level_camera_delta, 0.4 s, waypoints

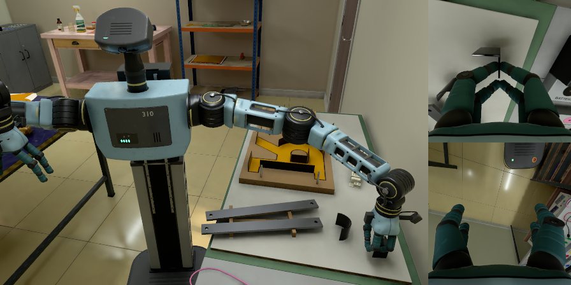R -518 468 670, 0 100 0, 100 0 2, 112, tips 19 -66 131, 19 66 131, -19 66 131, -19 -66 131. L 436 725 634, 0 100 0, -10 0 -100, 0, tips 19 6 130, 19 -7 131, -19 -5 130, -19 6 130. Base. Camera 794, -2 50 86, 100 3 0

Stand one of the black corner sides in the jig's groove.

R500500500500500500500r500500500 L493437500500501500500t500489494i500518490m500519489r500483490 B500500500
